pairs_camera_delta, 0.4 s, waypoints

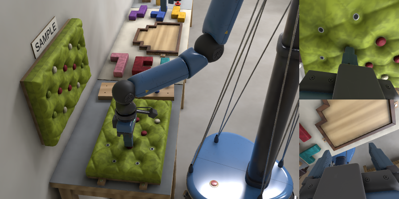R 91 -483 1660, 3 78 63, 40 -58 71, 94. L -73 151 1137, 2 78 63, 14 -62 77, 0. Base. Camera 886, -3 -78 -63

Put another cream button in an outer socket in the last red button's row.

R: position x=-2 y=+1 z=-2 rotation rx=+0.1 ry=+0.1 rz=-0.1 | L: position x=+2 y=-25 z=-3 rotation rx=+0.0 ry=+0.3 rz=-0.4 grip=+36 | base forward=+0 left=+0 turn_left=+0.0
